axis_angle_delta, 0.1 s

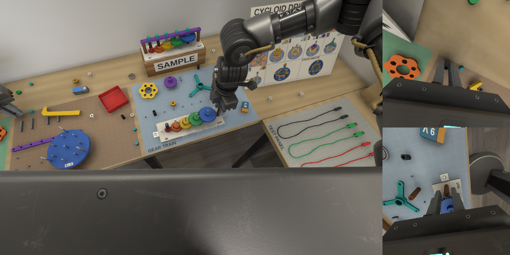R 453 -114 59, 0 0 -100, -95 -30 0, 25. L 461 698 26, 0 0 -100, 54 -84 -1, 12. Base. Camera 112 0 628, 42 0 -91, -1 -100 0

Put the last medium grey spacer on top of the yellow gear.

right position: -0.2 -0.2 3.5
left position: 0.0 -0.3 4.6; gripper: 0.0
base: 0.0 0.0 0.0
